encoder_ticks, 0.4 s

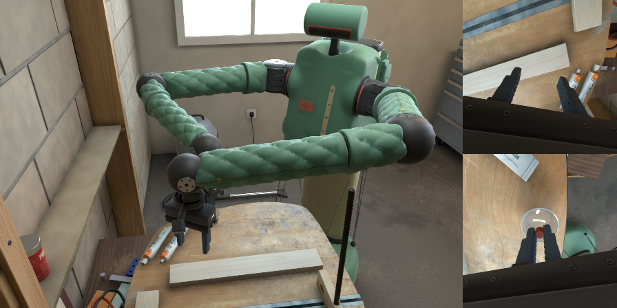R joints 94 33 -93 104 93 -88 -88, 753 -51 63, -1 0 -100, -37 -93 0, 13. L joints 105 22 -107 72 106 -84 63, 948 69 134, 0 1 -100, 26 -96 0, 60. Torso joints 595. Camera 1382 533 771, -67 -53 -52, -62 79 -1
3118,2429,985,3234,3103,1049,1049,13,3247,2296,834,2866,3257,1090,2760,60,595

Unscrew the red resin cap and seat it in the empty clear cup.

3094,2428,974,3235,3072,1066,1053,0,3247,2296,835,2867,3257,1090,2761,60,595
